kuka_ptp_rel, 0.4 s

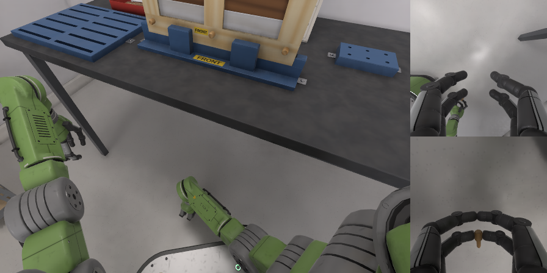R joints -32 6 11 58 154 88 45, 407 6 77, 0 0 -100, -77 63 0, 0, tips 19 -9 130, 18 5 130, -18 13 130, -18 -14 131. L joints 21 14 76 22 123 144 -79, 552 384 459, 0 0 -100, 100 -1 0, 39, tips 19 28 147, 18 -28 146, -18 -28 146, -18 28 146. Torso joints 177. Base. Head -9 52. Camera 107 -10 1017, 61 -9 -78, -15 -99 0

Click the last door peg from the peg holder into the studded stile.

R: PTP_REL {A1 -0.21, A2 -2.45, A3 2.38, A4 3.22, A5 -1.64, A6 4.06, A7 -1.44}
L: GRIP(39.9)
